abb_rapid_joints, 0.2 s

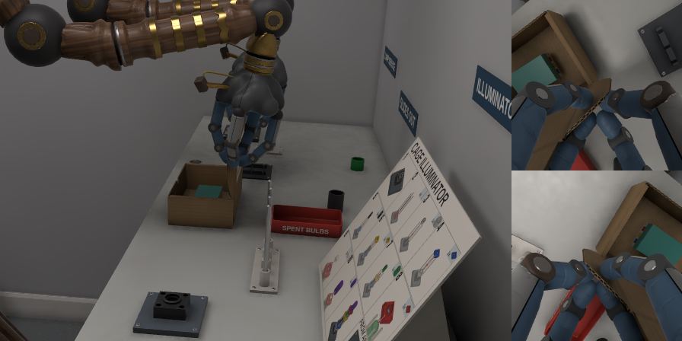R joints 0 32 -11 72 10 -112 -62, 713 -150 164, -17 4 -98, 27 96 -1, 8, tips 0 -16 177, 18 0 178, -1 12 175, -12 -1 174. L joints -27 36 29 68 -15 -109 -78, 721 101 165, -17 -3 -98, -20 98 1, 10, tips 0 16 176, 19 0 177, 0 -14 174, -13 0 174. Torso joints 628. Base. Camera 775 -1403 565, -2 95 -32, 100 4 5
T_ROB_R: MoveAbsJ [0.3,31.7,-11.4,71.6,10.5,-111.7,-62.5], vmax, fine, tool0;
T_ROB_R: g_MoveTo 7.5;
T_ROB_R: Set_thumb [0.0,-15.5,176.8];
T_ROB_R: Set_index [18.1,0.3,178.2];
T_ROB_R: Set_middle [-0.6,11.6,175.1];
T_ROB_R: Set_ring [-11.9,-1.0,174.4];
T_ROB_L: MoveAbsJ [-27.5,36.2,29.2,67.6,-15.1,-109.5,-77.8], vmax, fine, tool0;
T_ROB_L: g_MoveTo 10.4;
T_ROB_L: Set_thumb [0.0,16.3,176.0];
T_ROB_L: Set_index [18.6,0.3,177.3];
T_ROB_L: Set_middle [-0.4,-13.7,174.4];
T_ROB_L: Set_ring [-12.5,0.2,174.0];
Set_torso [627.8];
Set_base [0.0,0.0,0.0];

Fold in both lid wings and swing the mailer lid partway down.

T_ROB_R: MoveAbsJ [-1.1,30.1,-7.6,73.8,10.5,-111.9,-49.9], vmax, fine, tool0;
T_ROB_R: g_MoveTo 0.0;
T_ROB_R: Set_thumb [0.0,-13.1,175.6];
T_ROB_R: Set_index [8.7,0.4,173.5];
T_ROB_R: Set_middle [0.0,8.5,174.0];
T_ROB_R: Set_ring [-9.7,-0.1,174.2];
T_ROB_L: MoveAbsJ [-29.3,35.4,33.0,70.0,-14.7,-109.8,-65.2], vmax, fine, tool0;
T_ROB_L: g_MoveTo 0.0;
T_ROB_L: Set_thumb [0.0,12.8,174.5];
T_ROB_L: Set_index [8.1,0.3,172.3];
T_ROB_L: Set_middle [0.1,-10.2,172.9];
T_ROB_L: Set_ring [-10.0,0.2,172.5];
Set_base [-0.1,0.0,0.0];
